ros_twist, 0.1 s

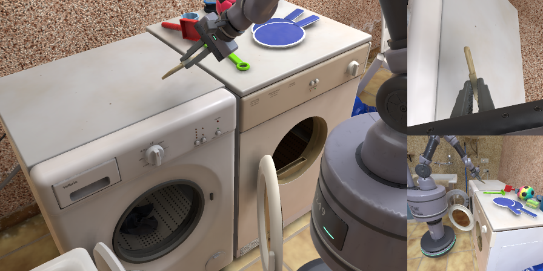R 387 -445 955, 59 -41 -70, 46 -54 70, 11. Camera 519 522 1481, -13 -77 -63, -98 20 -4

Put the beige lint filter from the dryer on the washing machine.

twist: {linear: {x: 0.167, y: -0.097, z: -0.037}, angular: {x: -0.24, y: 0.05, z: 0.17}}
gripper: {position: 0.000}
